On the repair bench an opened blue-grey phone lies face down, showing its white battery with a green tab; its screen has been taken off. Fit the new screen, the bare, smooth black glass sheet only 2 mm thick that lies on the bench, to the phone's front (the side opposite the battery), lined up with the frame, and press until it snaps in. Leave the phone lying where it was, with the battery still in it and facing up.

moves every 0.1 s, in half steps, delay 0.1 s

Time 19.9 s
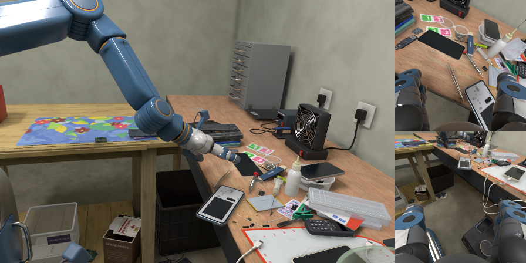C520 R477585319541542581590497456115t500428616i515570617m485570617e437527209 L520580430576558530552475418115t500572616i515429617m485429617e427495433

L554508573521538507500
L553518568520540504500
L554526566520540502500
L553532562520540498500
L551536555520540496500
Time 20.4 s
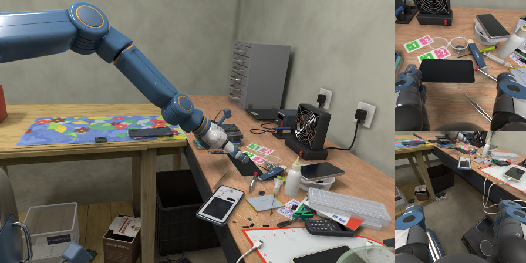C520 R477585319541542581590497456115t500428616i515570617m485570617e437527208 L534584447581557514521494403115t500572616i515429617m485429617e428504434

L542540545518536496500
L533538534516532495500
L518530523512522496500
L504520512507512498500
L501508503
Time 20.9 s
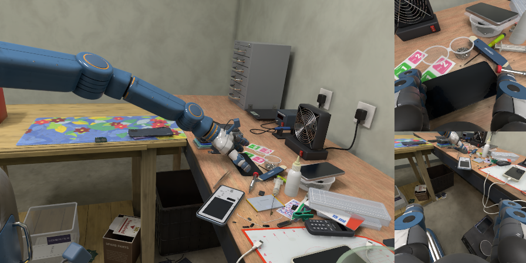C520 R477585319541542581590497456115t500428616i515570617m485570617e437527209 L543594457584553498492509401115t500572616i515429617m485429617e430534432

hold
hold
hold
L500500500
L501504498
L503508499
